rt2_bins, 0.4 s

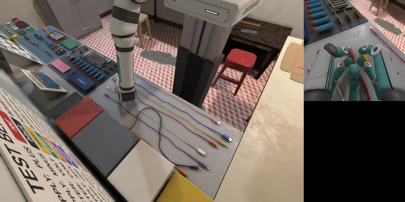R 440 -188 33, -32 -77 -55, -38 63 -67, 25, tips 0 -28 147, 28 -9 147, 7 9 147, 12 -17 93, -12 -3 146. Base. Camera 717 393 669, -40 -44 -80, -72 70 -3

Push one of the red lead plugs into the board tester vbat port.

0 127 120 115 127 128 128 215 128 128 128 128 128 128 128 128 128 128 128 128 128 128 128 128 128 128
